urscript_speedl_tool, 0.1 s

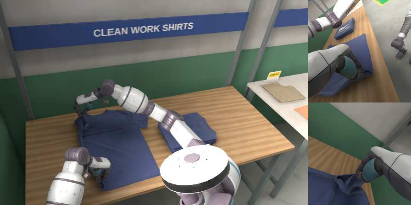R -375 1085 1210, -28 96 -4, -95 -28 -14, 0, tips 20 47 153, 29 62 155, 6 62 153. L -188 1185 820, -4 100 -3, -79 -5 -61, 0, tips 21 -46 154, 29 -65 155, 5 -64 154. Base. Camera 1262, 5 62 78, 100 -8 0

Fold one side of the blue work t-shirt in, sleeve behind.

speedl(in_tool([-0.036, -0.094, -0.008, -0.14, 0.05, 0.01]), a=5) # right
rq_move(255) # right
set_thumb([0.000, 0.000, 0.000]) # right
set_index([0.000, 0.000, 0.000]) # right
set_middle([0.000, 0.000, 0.000]) # right
speedl(in_tool([0.016, 0.003, 0.002, -0.15, -0.03, 0.13]), a=5) # left
rq_move(255) # left
set_thumb([0.000, 0.000, 0.000]) # left
set_index([0.000, 0.000, 0.000]) # left
set_middle([0.000, 0.000, 0.000]) # left
set_base([0.000, 0.000, 0.00])
